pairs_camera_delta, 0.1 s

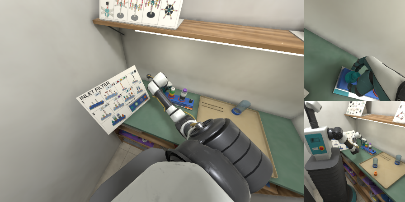R 97 -82 833, 0 63 77, 54 -65 54, 41, tips 14 18 124, 24 74 125, 7 74 125, -10 41 61, -21 40 57. Base. Head -38 50. Camera 669, 1 -63 -77

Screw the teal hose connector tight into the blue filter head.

position x=+2 y=-14 z=-18 rotation rx=-0.1 ry=-0.2 rz=+0.1 grip=-1 thumb thumb_x=+1 thumb_y=+0 thumb_z=+0 index index_x=+0 index_y=+0 index_z=+0 middle middle_x=+0 middle_y=+0 middle_z=+1 ring ring_x=+0 ring_y=+0 ring_z=+3 little little_x=+0 little_y=+0 little_z=+6
